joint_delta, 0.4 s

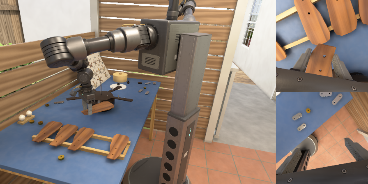R joints -33 134 4 127 -40 9 146, 382 -449 1075, 0 0 -100, 0 -100 0, 110. L joints 66 78 -98 133 -68 -25 -139, 270 433 910, 0 0 -100, 99 -16 0, 53. Torso joints 840. Base. Camera -539 973 1436, 59 -71 -39, -75 -65 6

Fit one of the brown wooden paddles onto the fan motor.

R500499499499500500498500 L648275389519445521541489 B500500500
